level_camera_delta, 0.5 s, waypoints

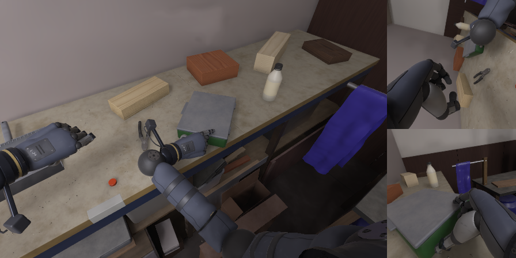R 17 524 478, 20 58 79, 94 -34 1, 69, tips 16 -12 123, 15 101 125, 6 43 74, -9 40 65, -21 39 60. L -288 394 323, -6 71 70, -83 35 -43, 9, tips 18 -30 107, 18 -64 108, 6 -44 74, -10 -41 66, -21 -39 60. Camera 1417, 0 72 70, 100 0 0

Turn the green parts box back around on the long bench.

R495509504500507501487t500500500i499491501m500501500r500500500l500500500 L500501501500500500499t500500500i500500500m500500500r500500500l500500499
